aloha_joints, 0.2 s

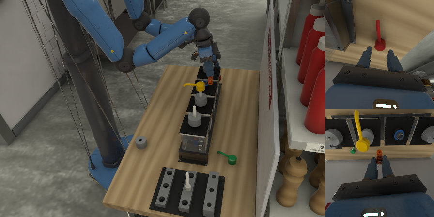R joints -15 16 106 -2 -112 5, 527 -98 289, 17 2 -98, -16 99 -1, 18. L joints 6 3 78 1 -61 -1, 520 258 55, 34 3 -94, -8 100 0, 46. Torso joints 826. Base. Camera 656 -1042 920, -26 71 -65, 96 26 -10
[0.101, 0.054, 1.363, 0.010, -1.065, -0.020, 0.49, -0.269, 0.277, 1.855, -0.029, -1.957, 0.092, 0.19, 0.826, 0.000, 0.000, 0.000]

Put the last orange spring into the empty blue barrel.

[0.101, 0.054, 1.363, 0.010, -1.065, -0.020, 0.49, -0.382, 0.253, 1.864, -0.032, -1.938, 0.144, 0.08, 0.826, 0.000, 0.000, 0.000]
